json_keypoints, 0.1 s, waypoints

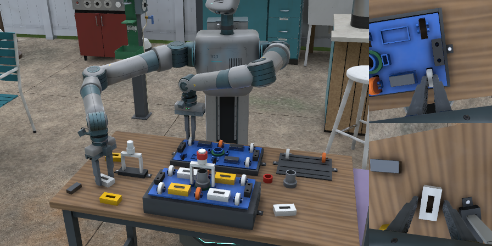R 656 -487 21, 0 0 -100, -88 48 0, 59. L 362 -161 63, 0 0 -100, -18 -98 0, 13. Base. Camera 2129 25 994, -89 -11 -44, -10 99 -4
{"right": {"points": [656.1, -487.3, 140.8, 690.8, -506.1, 20.8, 621.9, -468.1, 20.8]}, "left": {"points": [361.3, -160.9, 182.6, 358.7, -176.6, 62.6, 364.6, -144.5, 62.7]}, "base": [0.0, 0.0, 0.000]}

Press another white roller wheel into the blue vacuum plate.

{"right": {"points": [656.0, -486.9, 140.8, 673.5, -496.4, 20.8, 639.5, -477.9, 20.7]}, "left": {"points": [361.0, -161.3, 182.7, 356.7, -186.2, 62.6, 366.0, -135.4, 62.9]}, "base": [-0.1, 0.3, 0.000]}
